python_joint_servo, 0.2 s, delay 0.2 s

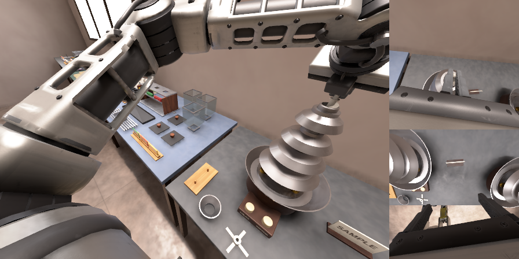R joints 128 66 -111 109 -71 98 -138, 387 -309 362, 0 0 -100, 0 -100 0, 110. L joints 115 9 -92 87 -109 68 65, 539 -91 459, 71 -29 -64, -37 -93 0, 7. Torso joints 408. Base. Head 31 38. Camera 114 45 574, 67 41 -61, 52 -85 0
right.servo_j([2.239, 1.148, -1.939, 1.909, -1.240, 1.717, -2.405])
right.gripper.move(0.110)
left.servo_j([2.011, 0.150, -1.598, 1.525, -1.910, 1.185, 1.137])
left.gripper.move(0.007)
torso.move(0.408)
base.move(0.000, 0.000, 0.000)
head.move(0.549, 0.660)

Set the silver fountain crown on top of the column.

left.servo_j([2.009, 0.151, -1.595, 1.521, -1.902, 1.184, 1.133])
left.gripper.move(0.030)
